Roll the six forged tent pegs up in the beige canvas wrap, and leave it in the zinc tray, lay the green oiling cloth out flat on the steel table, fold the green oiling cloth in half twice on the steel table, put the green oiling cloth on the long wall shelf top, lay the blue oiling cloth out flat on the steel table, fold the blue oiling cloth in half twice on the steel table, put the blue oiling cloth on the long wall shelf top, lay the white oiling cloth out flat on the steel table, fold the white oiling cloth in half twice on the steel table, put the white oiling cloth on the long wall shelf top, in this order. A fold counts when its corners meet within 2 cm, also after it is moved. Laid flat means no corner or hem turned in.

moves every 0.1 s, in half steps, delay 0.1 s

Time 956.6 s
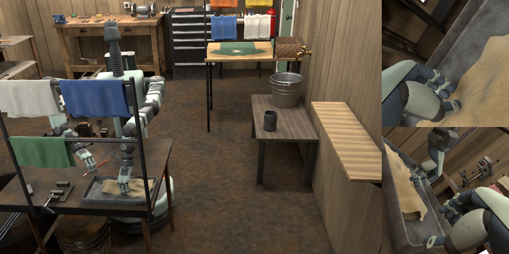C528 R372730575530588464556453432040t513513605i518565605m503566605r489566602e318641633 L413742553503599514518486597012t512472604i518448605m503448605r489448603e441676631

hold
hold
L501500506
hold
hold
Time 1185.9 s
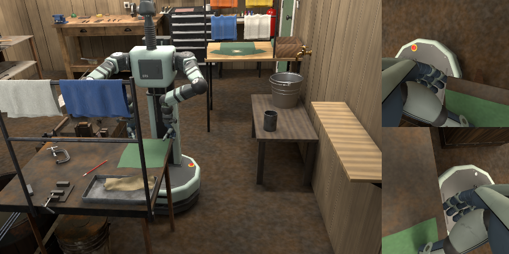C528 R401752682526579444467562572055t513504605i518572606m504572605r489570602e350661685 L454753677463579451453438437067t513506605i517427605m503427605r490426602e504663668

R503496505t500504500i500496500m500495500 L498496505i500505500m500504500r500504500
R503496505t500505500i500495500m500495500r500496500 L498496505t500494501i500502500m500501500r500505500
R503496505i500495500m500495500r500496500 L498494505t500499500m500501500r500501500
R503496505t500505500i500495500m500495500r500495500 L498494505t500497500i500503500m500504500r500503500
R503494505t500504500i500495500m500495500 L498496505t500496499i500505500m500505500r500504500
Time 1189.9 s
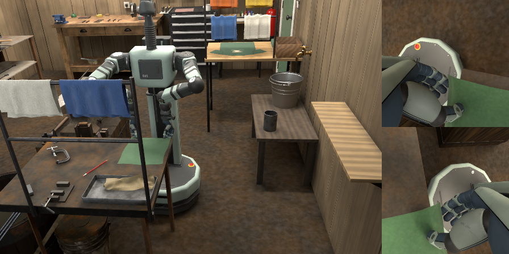C528 R405749685526579444467561572031t513519604i518562605m504562605r489563602e354661683 L451749681463579451452439437031t513480604i517436605m503437605r490436603e500661667

R502500487 L494500490
R502500492 L496500493
hold
hold
Rt500501500i500499500m500499500r500499500 Lt500499500r500501500
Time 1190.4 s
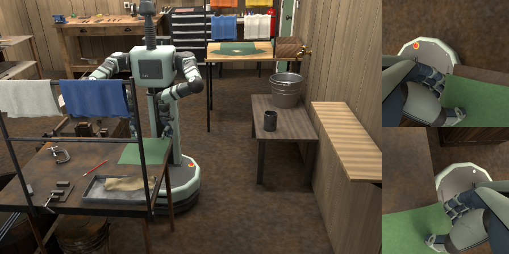C528 R406749682526579444467562572035t513516605i518563605m504563605r489564602e354660683 L450749678463579451453439437036t513485605i517436605m503436605r490436603e500660667

Li500502500m500501500r500502500
Rt500502500m500500501r500500501 Li500501500r500501500
Rt500502500i500497500m500497500r500497500 L501498502t500497500i500503500m500503500r500503500
R499498503t500506499m500499500r500494500 Lt500492498i500504499r500505500
Rt500514497i500493499m500496499r500494500 Lt501481495i500510498m500505499r500506500
Rt500502500i500499500m500499500r500498500 Lt502475492i500514497m500507498
Rt500504499i500497499m500497499r500497500 Lt502484495i500509498r500503500
Rt500505499i500496499m500496499r500496500 Lt501494499i500503500r500504500
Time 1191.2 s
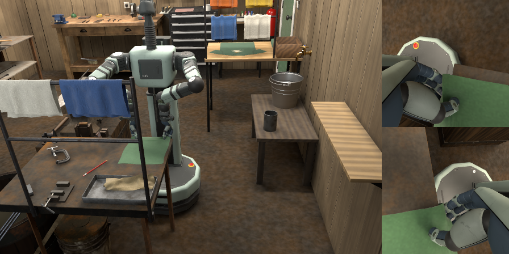C528 R405749682526579444467562572022t513525604i518558605m504560605r489558602e354660683 L450749678463579451453438437010t513468601i517447604m503444604r490443603e500660667

R501498502t500507498i500495499 L501500502t500498500r500502500
R499496503t500506499i500496500 L501498502t499509503i500496501m500497502r500499500
R499494503t501512496i499492498m500496499r500498500 L502498503t499508503i500498501r500499500
R498494505m500496499r500498500 L503496505t500502501i500501500m500499501r500503500
R497494506t501505499i500494499m500497500r500497500 L504494507t501491497i500507498m500503499
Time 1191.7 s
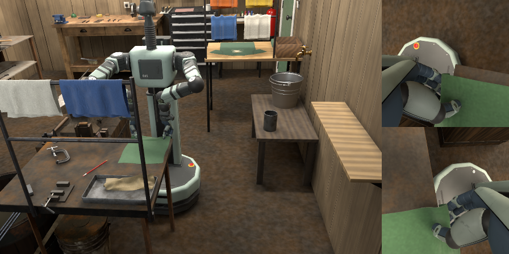C528 R405748682526579444467561572007t513535601i517554605m504554604r489553602e354660683 L450749679463579451453439437018t513473604i518444605m503443605r490445603e500660667

R497494506i500494499 L504494507t501490497m500504499r500504500
R498494504t500497502i500497500r500498500 L503496505t500495499i500504499m500502499
R499496503t499495502i500499500m500500501r500497500 L502496503t500502501i500500501
R499498503i500499500m500499501 Lt500502501
Rt499495502i501500500m500500501 Lt500500501i500501500m500501500r500501500
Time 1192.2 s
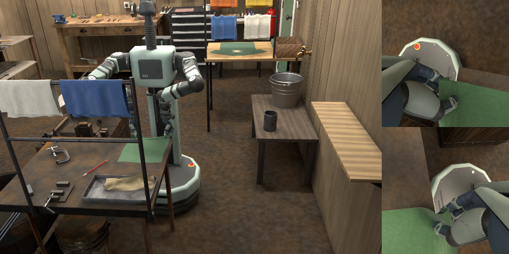C528 R405747684526579444467562572005t513535602i517551604m504553604r489549602e353659683 L451748680463579451453438437007t513466602i517449604m503446604r490449603e500659667

Rt499491502i501503501m500501501r500505500 Lt500501501i500501500m500501501
Ri501504501 Lr500502500
Ri500504501 Lt500502501
Ri500501500 Lr500502500
Lm500501500
Ri500499500
Rm500501500r500501500
Lt500502500i500499500m500499500r500498500
Lt499505501i500497501r500494500
Lt499506501m500498501r500494500
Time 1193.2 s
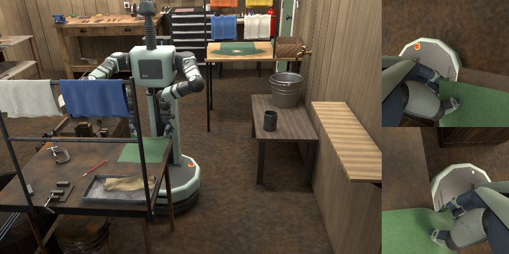C528 R405747684526579444467562572016t512525604i518554606m504554606r489554602e353659683 L451748680463579451453439437008t513469604i517449605m503448605r490452603e500659667

hold
Li500499500m500499500
R501498502t500498501i500502500m500502500r500502500 Lt500503500i500498500m500498500r500498500
L498496501
R501496502t500497500i500503500m500502500r500502500 Li500498500r500498500
R503496501t501497500m500502500r500502500 Lt500503500i500497500m500498500r500497500
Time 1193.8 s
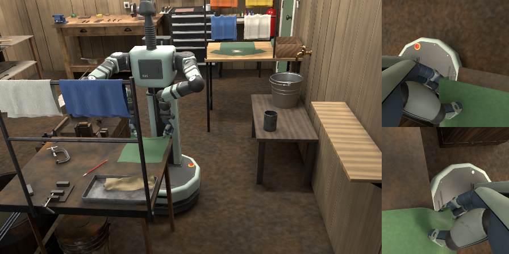C528 R405747684526579444467562572020t512523605i518555606m504556606r489556602e353659683 L451747680463579451453439437020t512477605i518445606m503445606r490445603e500659667

Rt501499500r500501500 L499498503i500498500
R503498501t500497500i500503500m500503500r500503500 L498496501t500504500i500497500m500496500r500496500
hold
hold
L499500503
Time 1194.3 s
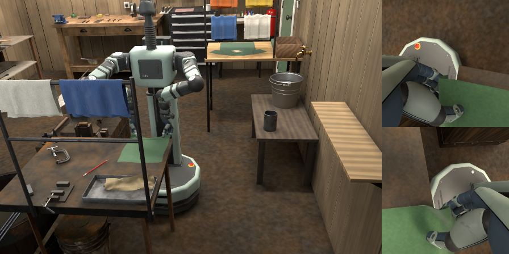C528 R405747684526579444467562572027t512520605i518559606m504559606r489560603e354659683 L451747680463579451453439437028t512481605i518441606m503440606r490440603e500659666

hold
Rt500498500i500501500m500502500r500502500 Lt501502500i500497500m500498500r500498499
R501498502i500502500
Li500498500
L498498501t500501500
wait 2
Rt500498500i500502500m500502500r500502500 Lt500502500i500498500m500498500r500498500
R503498501t500497500m500503500 L499500503
Lt500502500
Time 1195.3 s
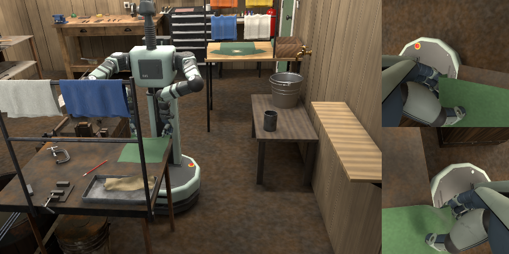C528 R405747683526579444467562572033t512517605i518563606m503562606r489563603e354659683 L450747680463579451453439437034t513484605i518437606m503437606r490437602e500659666

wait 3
Rt501498500i500502500m500502500r500502500 Lt500502500i500498500m500498500r500498500
R501500502i500503500r500503500 L499500503t500503500i500497500m500497500r500497500
R502502503i500502500 L498500504t500502500i500498500m500498500
R504504502t500496500i500504500m500503500r500504500 L497502502t500504500i500496500m500496500r500496500
R504504502t500498500i500502500m500502500r500502500 L497504502t500502500i500498500m500498500r500498500
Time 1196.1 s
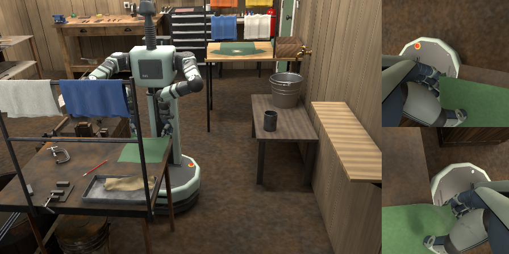C528 R406747684526579444467562572041t513513605i518566606m503566606r489566603e355659682 L450747680463579451453439437041t512487605i518434606m503434606r490433602e499659666

R502504503t500495500i500504500m500504500r500504500 L498504504t500505500i500495500m500496500r500496500
R502504503t500498500i500501500m500501500r500501500 L499504503t500502500i500499500m500499500r500499500
R502504503t500496500i499504500m500504500r500504500 L499504503t500505500i500496500m500496500r500496500
R503504501t500498500i499502500m500502500r500502500 L497504502t500502500i500498500m500498500r500498500
R503504501t500495500i500505500m500505500r500505500 L497504502t500505500i500495500m500495500r500495500
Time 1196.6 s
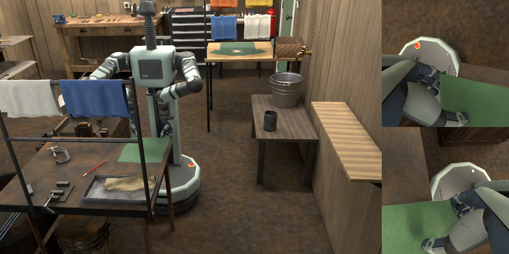C528 R407748684526579444467562572049t513509605i518570606m503570606r489570603e355660682 L449749680463579451453439437050t512492605i518430606m503430606r490429602e498660666

R504504502t500497500i500502500m500503500r500503500 L498504504t500502500i500498500m500497500r500497500e501510502
R504504502t500495500i500505500m500505500r500505500 L498504504t500505500i500495500m500495500r500495500e501510502
R503504501i500503500 L498504501t500503500i500498500m500497500r500497500e501508502
R501504497t500494500i500506500m500505500r500505499 L498504497t500506500i500495500m500495500r500495500
R500504496t500496500i500503500 L497504495t500503500i500497500m500497500r500497500
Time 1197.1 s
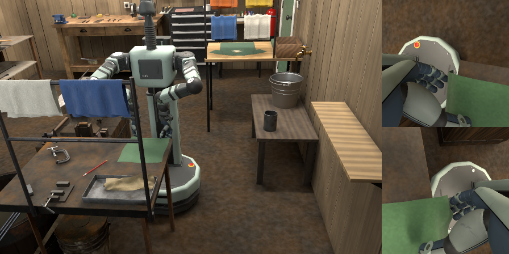C528 R407750683526579444467562572062t513502605i518576606m503577606r489577603e356661682 L449750680463579451453439437062t512498605i518424606m503423606r490423602e498662667

R502504495t500494500i500506500m500506500r500506500 L497504495t500505500i500495500m500495500r500495500
R501504493 L499504494
R501504493t500496499i500505499m500505499r500505500 L499504494t500505500i500495500m500495500r500495500
R500504496t500497499 L497502495
R501502497m500502500 L498502497t501503500m500497500r500497500
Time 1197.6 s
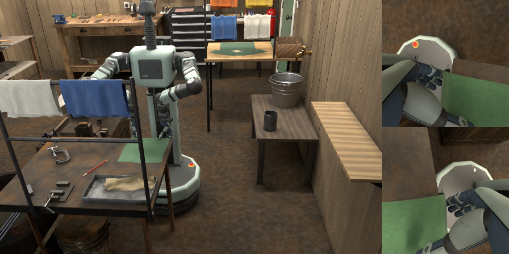C528 R408751681526579444467562572077t512495605i518584605m503584605r489585602e356661682 L448751678463579451453439437077t512505605i518416606m503416606r489416602e498663667

Ri500501500
hold
hold
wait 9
R498500504 L502498503
R494500506 L505498504
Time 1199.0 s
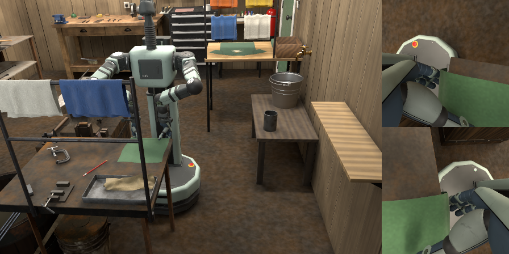C528 R407751681526579444467562572080t512493604i518586605m503585605r489586602e356661682 L448752678463579451453439437080t513507604i518415606m503415606r489414602e498663667

R490500510 L509500508
R487498514 L513500511
R487498517 L515500514
R487500514 L514500513
R491502512 L510502510
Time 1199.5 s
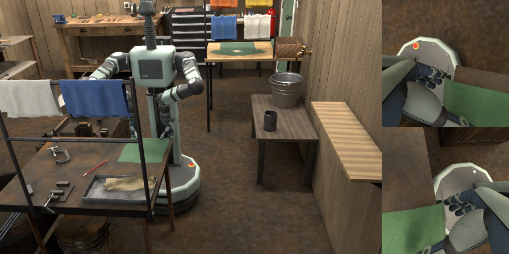C528 R405751684526579444467562572080t512493604i518586605m503585605r489586602e354661683 L451752680463579451453438437080t513507604i518415606m503415606r489414602e500663667

R495504507 L506504506
R498508504 L502508503
R499510503 L502510503
R499510503 L499512503
R501508502 L499510503
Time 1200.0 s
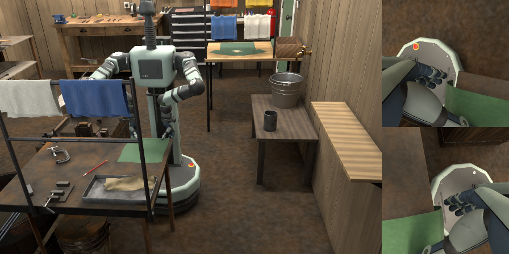C528 R404753685526579444467562572080t512493604i518586605m503585605r489586602e353663684 L452754681463579451453439437080t513507604i518415606m503415606r489414602e501664668

R500506500 L498506501
R499502498 L501502497
R499500494 L501500493t499497501
R500500488e495504503 L498500488
R498500485t501502501 L498500485t500496501
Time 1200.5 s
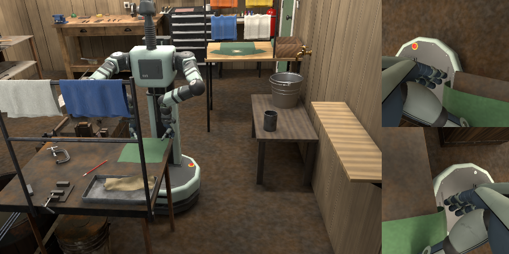C528 R403754683526579444467562571081t512492604i518586605m503585605r489586602e352664684 L452755679463579451453438437081t512509604i518415606m503415606r489414602e501665668

R498500485 L498500485
R499500487t501503501 L499500487t501495501
R500500488 L499500489
R499498494 L498500492
R499496498t501504501 L498498497t501495502
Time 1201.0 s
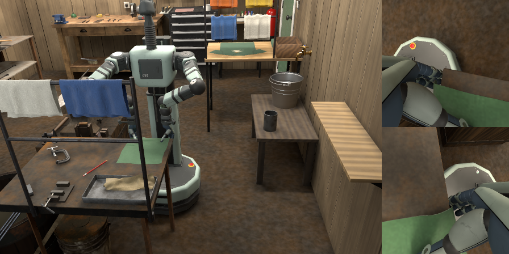C528 R403754680526579444467562571081t513492604i518586605m503585605r489586602e352663684 L451755676463579451453438437081t512508604i518415606m503415606r489414602e502664668

R500492500 L499492498
R500488500 L500488500t502496501
R500484500t500501500 L501486502
R500484500t499498500 L499484503t500501500
R501488502 L499486503t499503500
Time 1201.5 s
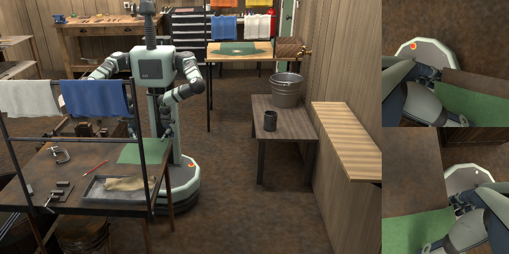C528 R403752680526579444467562571078t513495605i518586605m503585605r489586602e351662684 L451752676463579451453438437076t513503605i518415606m503415606r489414602e502662667

R501494502 L498492501t499503499
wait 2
L501498502
hold
R499498503
R500498504 L500500504
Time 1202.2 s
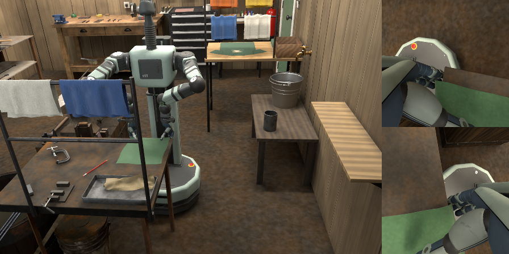C528 R403751680526579444467562572080t512493604i518586605m503585605r489586602e351660684 L451751676463579451453439437080t512507604i518415606m503415606r489414602e502661667

R500500509 L500500509
R502502515 L502502515
R501502518 L501502518
R501504518 L502504520
R503506517 L503506517
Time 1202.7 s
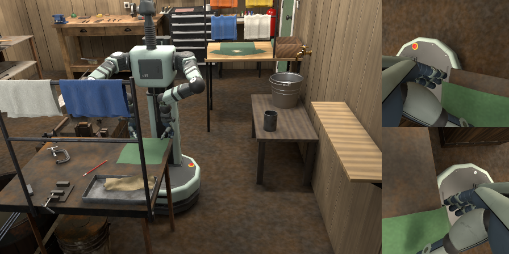C528 R403751683526579444467562572080t512493604i518586605m503585605r489586602e352661684 L452752679463579451453439437080t512507604i518415606m503415606r489414602e501662667

R502506512 L501508511
R501508506 L501508506e502514503
R499510503 L499510503
R499510503 L499510503
R499506503 L499508503
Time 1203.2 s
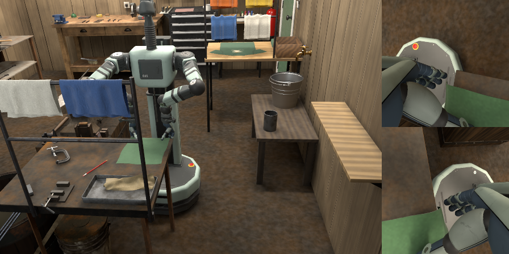C528 R404754684526579444467562572080t512493604i518586605m503585605r489586602e352663684 L452754680463579451453439437080t512507604i518415606m503415606r489414602e501664668

R500504500 L500504500
R501502497 L501502497
R499500494 L501502493
R499500489 L499502489t501497501
R498500485t501502501 L498500485
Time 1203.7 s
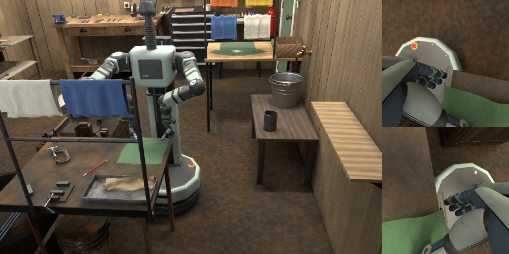C528 R403754683526579444467562571081t512492604i518586605m503585605r489586602e352664684 L452755679463579451453438437081t512510603i518415606m503415606r489414602e502665668

R499500487 L498500485t501495502
R499500489t501503501 L499500489
R499498494 L499498494t501494502
R500496496 L500496496
R501492497t501503501 L499492498t501494501
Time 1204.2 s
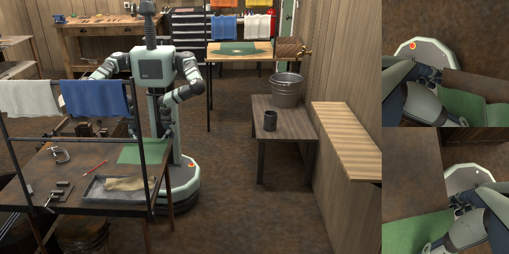C528 R403754680526579444467562572081t513493604i518586605m503585605r489586602e352663684 L451754676463579451453438437081t512508604i518415606m503415606r489414602e502664668

R500488500 L500488500t501495501
R501486502t500501500 L501486502
R501486502t499499500 L501486502t500501500
R501488502 L498488501t500503500
R499492503 L498492501t500503499
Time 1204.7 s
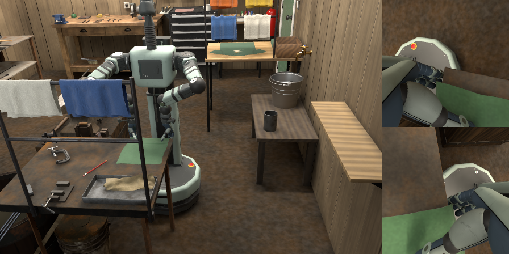C528 R403751680526579444467562572080t513494604i518586605m503585605r489586602e352660684 L451752676463579451453438437078t513505605i518415606m503415606r489414602e502661667

hold
Lt500501500
L501498502
hold
R501498502
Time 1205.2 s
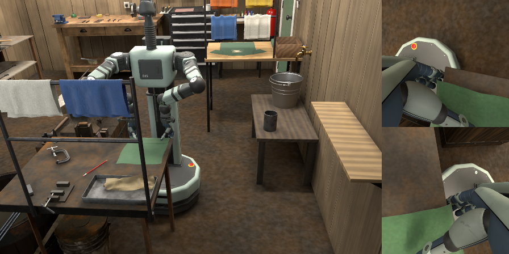C528 R403751680526579444467562572080t512493604i518586605m503585605r489586602e352660684 L451751676463579451453439437080t513507604i518415606m503415606r489414602e502661667

hold
Ri500498501 Li500498500m500499500r500501500
R501500502497500499500t500505501i500496501m500499500 L499500503498500501500t500494502i500502501m500501500r500504500
R502500503496500498500t500501500i500498500m500498500r501499500 L498500504497502502500t499500500i500499499m500500499r500502500
R503500505496498498500t500507502i500497501 L497500506495502503500t500499500i499500500m500499499r500501500
R506498506494498497500t500499499i500501499r500498500 L495498507494502506500t500492501i500503501m500502500r500502500
R506498506491498496500t501500500r500497500 L495498507492502507500t500501500i500502500m500502500r500501500
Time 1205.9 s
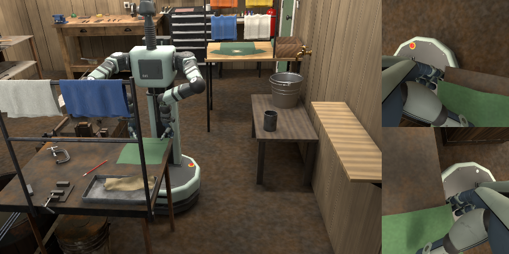C528 R404751680527577442467564570073t513498606i518583606m503584605r490585602e351661684 L451751676461577449453436439078t513505605i518415605m503414605r489416602e502662667

R506500506490496494500t500507501i500496501m500498500r500496500 L497500506492504507500t500499499i500502499m500505500r500503500
R504500507490496494500t500499500i500505499m500499500r500499500 L497500506492504507500t500500499i500500499m500504500
R502500508491498496500t500501499i500503498m500496500r500496500 L497500506491502505500m500505500r500504500
R504500507491498496500m500495500r500497500 L498500508490502506500t500498499i500497498
R503500505490496494500t500501499i500497499r500495500e485514511 L497498506491504508500t500496500i500500498m500504500r500503500
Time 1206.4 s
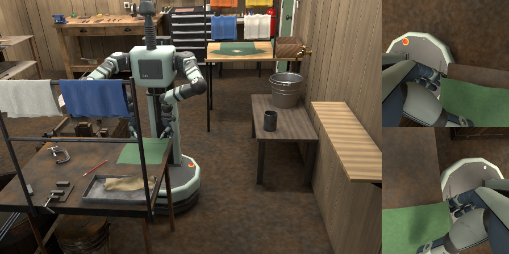C528 R405751681532571437468571563070t513499605i517582606m503582605r490581602e350662685 L450751677456571445455430445069t513501605i517421607m503420605r490420602e504663668

R503498505490496494500t500503500i500495499m500496500r500497500 L498498505492504507500t500497500i500498499m500501500
R503498505491498496500t500507501i500502500m500498500r500499500 L498500505492504507500t500489501i500500499m500504500r500502500
R500500504491498496500t500501500i500505499r500498500 L500500504492502507500t500499500i500497499m500501500r500502500
R500500504493498495500t500502500i500500499m500497500r500496500 L500498504494502506500t500498500i500501499m500504500r500504500
R500498504495498496500t500501499i500493499m500496500 L500496504495502503500i500505499
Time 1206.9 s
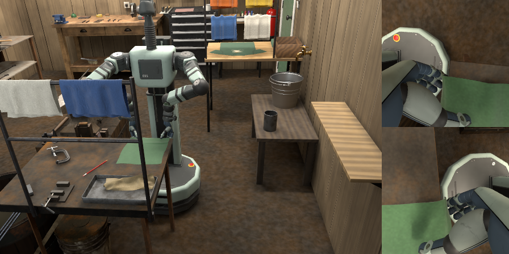C528 R406750682537563432470578556063t513504605i517581607m503576605r490576602e346665687 L449751678450563441459422452060t513494605i517419606m503425605r490424602e507665669

R499496503497498499500t500503500m500495500r500496500 L500496504t500498500i500508500m500504500r500504500
R499492503t500503500i500495499r500498500 L502494503t500498500i500505500
R499490503t500504500m500497500r500497500 L501492502t500497500i500506500m500503500r500503500
R499490503i500496500 L501490502t500496500i500503500
R499492503t500504500i500495500m500497500r500497500 L501490502t500488499i500507500m500504500r500503500
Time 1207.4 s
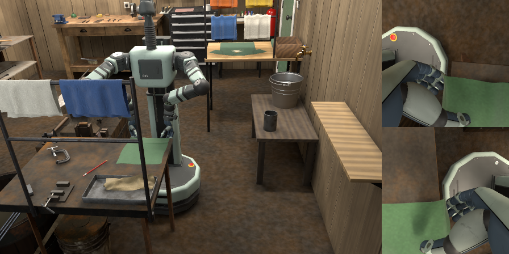C528 R406749682538562431470579554052t513507605i517573605m503571605r490571602e346664688 L449750679449562440459421454052t513493605i517428605m503429605r490429602e508665669

R499492503t500506500 L501490502t500499500i500502500m500502500
R499492503t500513499i500493500m500495499r500497500 L502492503t500499500i500503500m500503500r500503500
R500492504t500501500i500498500m500498500 L500494504
R498494505t499500500i500499500m500499500r500496500 L501494506t500498500i500503500m500503500r500503500
R498494505t500497500i500499500m500499500r500498500 L501494506t500494499i500503500r500505500e508506502
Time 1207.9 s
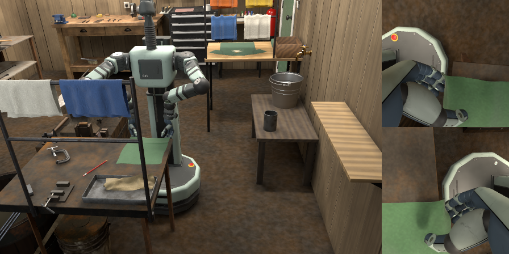C528 R405747683538562431470579554036t513517604i517566605m503566605r490567602e346663687 L449748679449562440459421454042t513488605i517433605m503433605r490433602e507663669

R498494505t500501500i500497500m500497500r500498500 L501494506t500499500i500501500r500501500e508506502
R499494507t500507499i500496500m500498500r500495500 L503494505t500498500i500502500m500501500r500502500e504500500
R499494507t500501500i500499500r500499500 L503494505t500491498i500506499m500503499r500505500e501494497
R499496507t500501500i500498500m500499500r500498500 L501496506t500499500i500501500m500501500r500501500
Rt500498500m500498500r499500500 Lt500497500i500502500m500502500r500502500
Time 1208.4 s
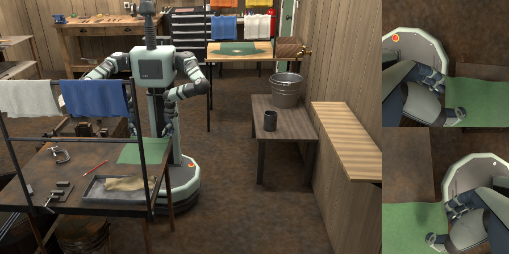C528 R405746684538562431470579554033t513518604i517563605m503564605r490562602e346662687 L450746680449562441459421454033t513482604i517437605m503436605r490437602e508664669

Rt500499500 Lt500504501i500499501r500499500
R501498502
Rm500499500 Lt500502500m500501500
Rr501500500 L500498504
R499498503
Li500501499
hold
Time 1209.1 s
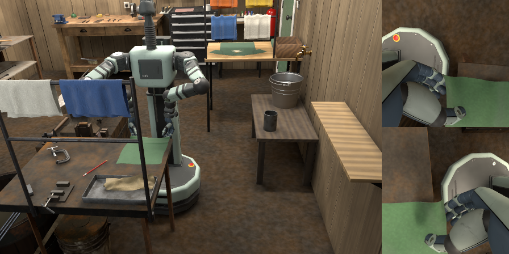C528 R405746685538562431470579554033t513517604i517562605m503562605r490562602e346662687 L450746681449562441459421454033t513483604i517438606m503438605r490438602e507663669

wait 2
R501500502503502501500t500503500i500498500m500498500r500498500 L501498502502500499500i500499500r500503500
R499498503504502502500t500506499i500496499r500494500 L501498502503498498500t500493499i500503500m500502500r500505500
R499498503505502504500t500501500i500499500m500499500r500499500 L501498502505498497500t500499500i500500501m500501500r500501500
R499500503506502503500t500502500i501497500m500497500r500498500 L501500502504498495500t500497500i500503500m500504500r500502500
R501500502506502503500t500503500i501496500m500495500r500497500 L501500502504498495500t500497500i500505500m500504500r500503500
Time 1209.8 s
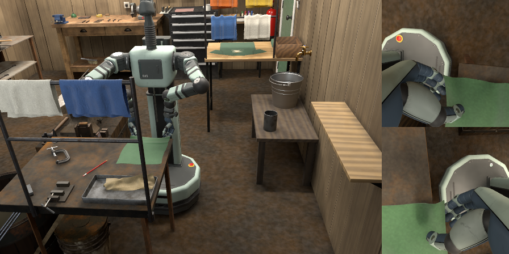C528 R405746685536565433470576557027t513520604i517559605m503559605r490559602e347661686 L451746681451565442458424451028t513480604i517440605m503440605r490441602e506662668

R498498501506502503500t500503500r500495500 L501498502504498495500t500497500m500505500r500505500
R499498503506502503500t500503500i500496500m500496500r500496500 L501498502507498496500t500497500i500505500m500505500r500504500
R499500503504502502500t500503500i500496500m500496500r500496500 L501500502505498497500t500497500i500505500m500505500r500504500
R501500502503502501500t500503500m500496500 L501500502502498496500t500497500
R499500503t500503500i500496500m500496500r500496500 Lt500497500i500504500m500504500r500504500
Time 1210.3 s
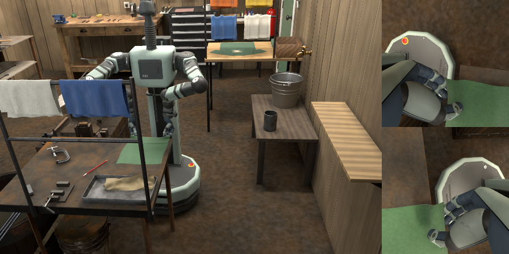C528 R404746685533569435469573561017t513524604i518553605m504553605r490553602e349660685 L451746681454569444456427447016t513476604i517447605m503447605r490447602e505661668

R499500503501500502500t500503500 L500500504t500497500
R498500504t500503500i500496500m500496500r500496500 Lt500497500i500504500m500504500r500504500
R499500503t500503500 L503502505t500496500
R500502504t500504500i500496500m500496500r500496500 Li500504500m500503500r500503500
R498502505i500495500m500495500r500495500 L502500503t500496500i500505500m500505500r500505500
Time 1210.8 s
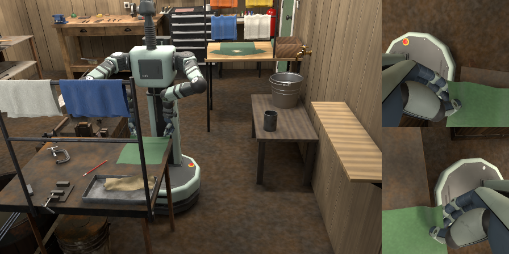C528 R404746685532570436469572562006t513529604i518547605m504547605r490548602e349660685 L451747682455569444456428447006t513471604i517453605m503453605r490452602e504662668

Rt500504500i500495500m500495500r500495500 L502500503t500496500i500505500m500505500
Ri500495500m500495500r500495500 Lt500496500i500506499m500505500r500505500
Rt500504500i500495499m500495500r500495500 Lt500496500i500506498m500505500r500505500
Rt500504500i500495498m500495499r500495500 Lt500495500m500505500r500505500
Rt500505500 Li500504499m500503500
